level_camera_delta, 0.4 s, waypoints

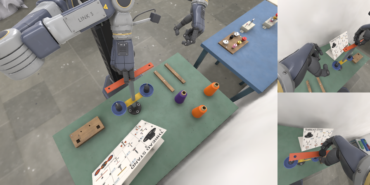R -41 450 277, 0 100 1, 1 1 -100, 29, tips 14 25 125, 24 68 125, 6 70 126, -10 41 57, -22 42 51. L 161 437 429, -57 79 -23, -38 0 93, 23, tips 17 -20 107, 17 -73 108, 6 -44 74, -10 -40 66, -21 -39 60. Base. Camera 900, -1 92 40, 100 1 0

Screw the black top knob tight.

R498501499502419499510t501494500i500505500m500504500r500498506l500498505 L498500499500500500501t500500500i500500500m500500500r500500500l500500500 B500500500
